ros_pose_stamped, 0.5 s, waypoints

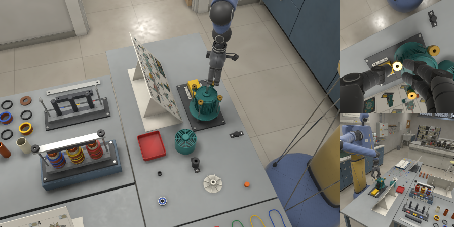R 580 -392 216, 0 1 -100, 47 88 1, 20, tips 0 -22 176, 15 21 178, -15 21 178. Base. Camera 1033 484 1357, -15 -54 -83, -96 27 0
pose: {position: {x: 0.5801, y: -0.3920, z: 0.2164}, orientation: {x: -0.244, y: -0.970, z: -0.006, w: 0.001}}
gripper: {position: 0.0205}
thumb: {thumb_x: 0.0000, thumb_y: -0.0224, thumb_z: 0.1763}
index: {index_x: 0.0152, index_y: 0.0206, index_z: 0.1779}
middle: {middle_x: -0.0152, middle_y: 0.0207, middle_z: 0.1783}
base: {forward: 0.0000, left: 0.0000, turn_left: 0.000}

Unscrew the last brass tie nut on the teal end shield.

pose: {position: {x: 0.5804, y: -0.3920, z: 0.1999}, orientation: {x: -0.666, y: -0.746, z: -0.006, w: -0.003}}
gripper: {position: 0.0204}
thumb: {thumb_x: 0.0000, thumb_y: -0.0217, thumb_z: 0.1762}
index: {index_x: 0.0152, index_y: 0.0200, index_z: 0.1775}
base: {forward: 0.0001, left: 0.0000, turn_left: 0.000}
